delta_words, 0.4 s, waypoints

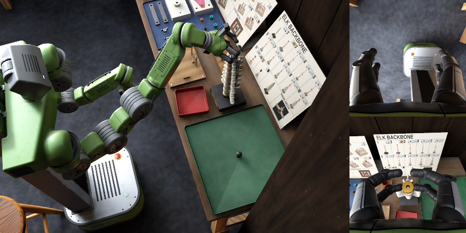R 165 1024 826, 77 60 22, 27 0 -96, 14, tips 18 -17 129, 18 13 128, -18 18 130, -18 -19 130. L -315 1481 877, 0 100 0, 28 0 -96, 126, tips 18 74 147, 18 -74 147, -18 -74 147, -18 74 147. Base. Camera 2196, -6 88 47, 100 7 0

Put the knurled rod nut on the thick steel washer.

R down 8 tipaway 0 close 1t500500500i500500500m500494498r500507497 L right 0 B500500500
